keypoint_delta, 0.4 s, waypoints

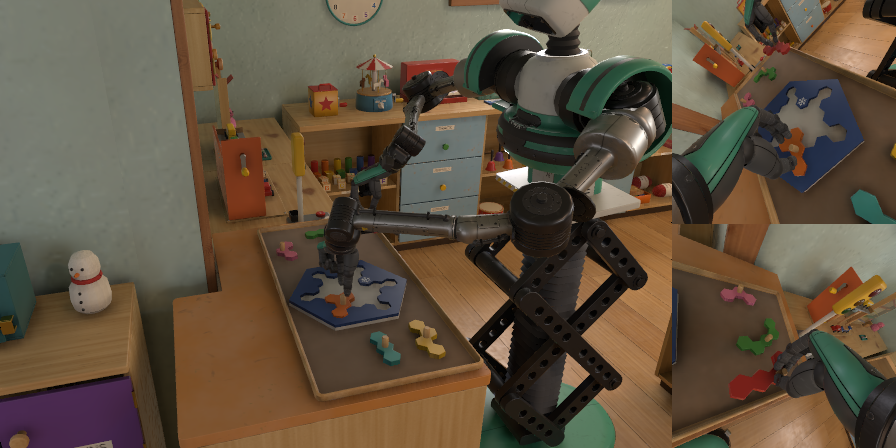R 68 620 1379, 0 100 -1, -91 0 40, 5, tips 15 36 124, 24 53 125, 6 59 126, -10 41 61, -21 40 55. L 11 628 1028, 0 100 -1, 8 -1 -100, 27, tips 15 -25 125, 24 -67 126, 7 -68 126, -10 -40 66, -21 -39 59. Base. Camera 1485, -1 43 90, 100 2 0

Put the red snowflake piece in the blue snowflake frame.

R469498420498501513503501490t499502499i500501500m501497499r500499500l500500501 L547502417512502500486500504t500500500i500500500m500500500r500500500l499500499 B500500500
